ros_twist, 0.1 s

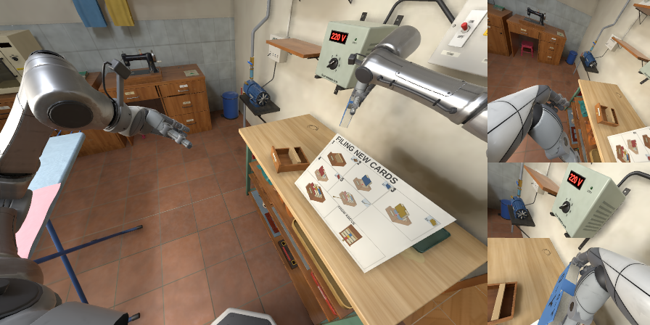R 833 -307 1159, 3 8 -100, 92 -38 -1, 104, tips 8 -18 130, 25 119 131, 7 119 132, -11 114 131. L 498 223 1189, 21 -75 -62, -79 -50 34, 104, tips 9 10 133, 25 -112 135, 6 -113 135, -11 -113 131. Base. Camera 138 13 1462, 71 11 -69, 15 -99 0

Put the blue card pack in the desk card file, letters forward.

right_twist: {linear: {x: 0.067, y: 0.214, z: -0.072}, angular: {x: 0.03, y: 0.01, z: 0.50}}
right_gripper: {position: 0.104}
right_thumb: {thumb_x: 0.000, thumb_y: 0.000, thumb_z: 0.000}
right_index: {index_x: 0.000, index_y: 0.000, index_z: 0.000}
right_middle: {middle_x: 0.000, middle_y: 0.000, middle_z: 0.000}
right_ring: {ring_x: 0.000, ring_y: 0.000, ring_z: 0.000}
left_twist: {linear: {x: 0.000, y: 0.000, z: 0.000}, angular: {x: 0.00, y: 0.00, z: 0.00}}
left_gripper: {position: 0.104}
left_thumb: {thumb_x: 0.000, thumb_y: 0.000, thumb_z: 0.000}
left_index: {index_x: 0.000, index_y: 0.000, index_z: 0.000}
left_middle: {middle_x: 0.000, middle_y: 0.000, middle_z: 0.000}
left_ring: {ring_x: 0.000, ring_y: 0.000, ring_z: 0.000}
cmd_vel: {linear: {x: 0.000, y: 0.000}, angular: {z: 0.00}}
